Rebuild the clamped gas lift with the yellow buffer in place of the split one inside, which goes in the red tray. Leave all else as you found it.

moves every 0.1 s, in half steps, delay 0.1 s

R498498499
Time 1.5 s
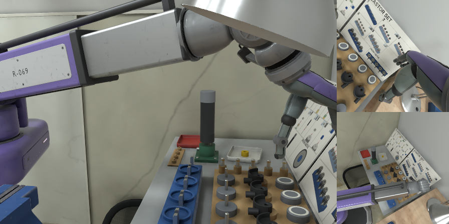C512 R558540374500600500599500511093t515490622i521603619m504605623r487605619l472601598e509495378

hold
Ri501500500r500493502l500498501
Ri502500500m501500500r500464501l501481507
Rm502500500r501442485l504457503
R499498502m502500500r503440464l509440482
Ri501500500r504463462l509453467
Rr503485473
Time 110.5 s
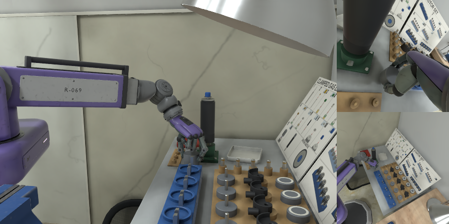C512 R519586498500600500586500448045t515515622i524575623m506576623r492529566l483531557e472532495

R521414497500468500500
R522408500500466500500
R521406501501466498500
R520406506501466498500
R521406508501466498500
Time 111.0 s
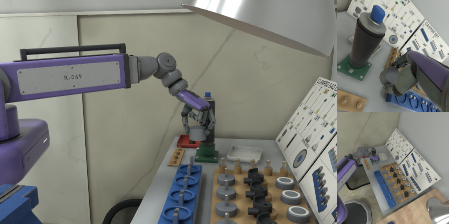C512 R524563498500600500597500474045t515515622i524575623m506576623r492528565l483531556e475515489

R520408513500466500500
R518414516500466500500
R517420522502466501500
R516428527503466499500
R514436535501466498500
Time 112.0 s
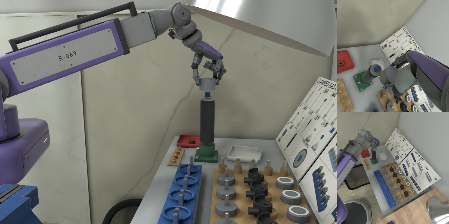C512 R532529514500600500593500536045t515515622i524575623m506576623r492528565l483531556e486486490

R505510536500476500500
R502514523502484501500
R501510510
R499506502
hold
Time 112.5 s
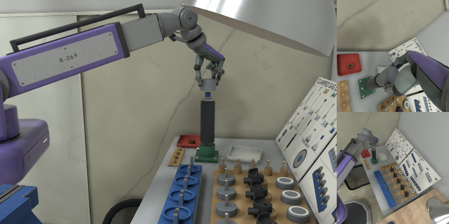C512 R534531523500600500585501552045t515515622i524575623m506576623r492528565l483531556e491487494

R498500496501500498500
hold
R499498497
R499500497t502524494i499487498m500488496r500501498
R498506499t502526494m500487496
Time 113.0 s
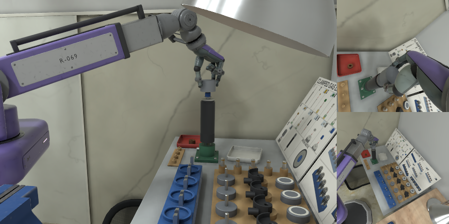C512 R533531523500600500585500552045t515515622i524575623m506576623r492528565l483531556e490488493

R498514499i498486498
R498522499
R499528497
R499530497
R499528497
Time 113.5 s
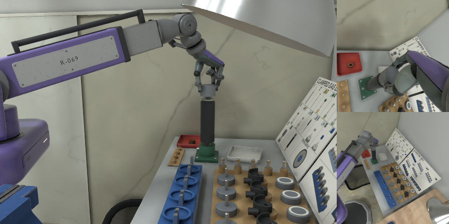C512 R533536523500600500585500552045t515515622i524574623m506575623r492529564l483531556e490492494

R499520497
R498514499
R498514499
R499514497
R499512497
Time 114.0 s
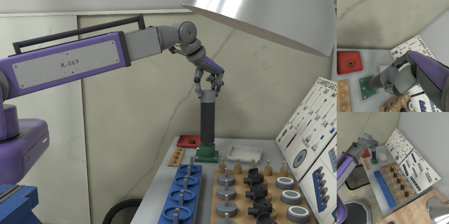C512 R533541523501600500585499552045t515515622i523574623m506575623r492529564l483531556e490496494

hold
hold
R499504497
R499498497
R499494497t504526494
R499490497
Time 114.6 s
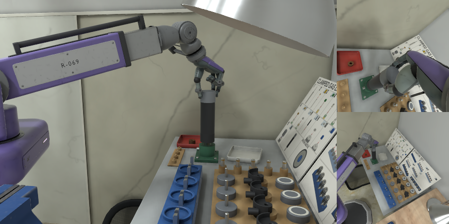C512 R534540523500600500585500552045t515515622i523574623m506575623r492529564l483531556e490496493

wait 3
Rt500514497i499493499m500494498r500500499
Rt499500500i500499500m499500500r500500499
Rt500499500i500501500m500501500r499500500
Rr499500500
Rt501500500i500501500m501501500r500500499
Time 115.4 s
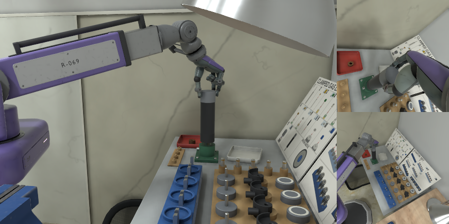C512 R534540523500600500585500552048t516513623i524576623m506576623r492529564l483531556e490495493

Rt500499500i500501500m500501500r500500499
Rt500495500i500505500m500505500r500500501l500500501
Rt499493499i500510500m500508500r500500505l500500502
Rt499495500m500507500r499501509l500500508
Rt499500500l500499508
Rt499502500m500502500r499502507l499501510
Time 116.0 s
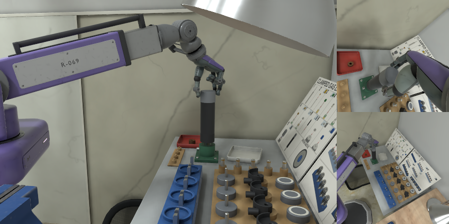C512 R534540523500600500585500552063t516507622i524585623m507584623r492529569l483531559e490495493

Rr500501503l499501506
Ri500499500r500501503l500502504
Rl500501502
Rl500501502
R498492499l500501502
R498480499
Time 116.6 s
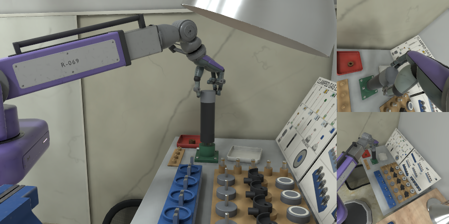C512 R534540523500600500585500552062t515509622i524586623m506586623r491531578l482532569e490495493

R498464496
R496448495
R484438488
R463440476
R446448466
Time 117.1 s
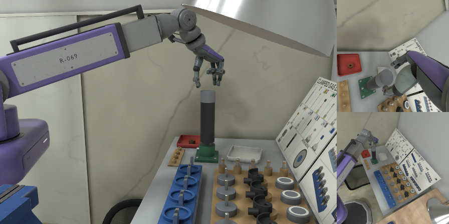C512 R532530522500600500585500552062t515509622i524586623m506586623r491531578l482532570e489487493

R438460460
R444470462
R461482473
R476492485
hold
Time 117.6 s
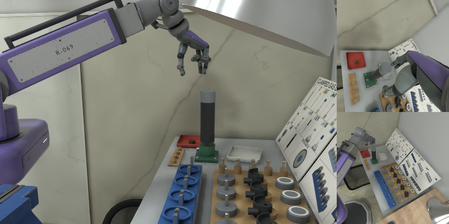C512 R519520514501600500585499552062t515509622i524586623m506586623r491531578l482532570e477480485

R498498496
hold
hold
hold
hold
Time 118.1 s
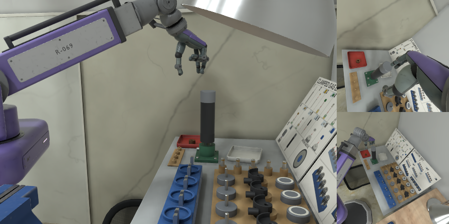C512 R518520513500600500585500552062t515509622i524586623m506586623r491531578l482532570e476480485

hold
hold
hold
hold
hold
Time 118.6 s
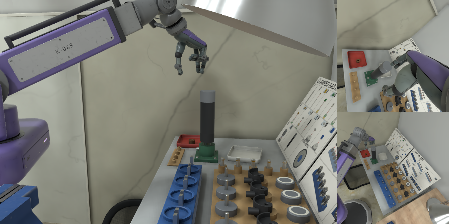C512 R518520513500600500585500552062t515509622i524586623m506586623r491531578l482532570e476480485

done
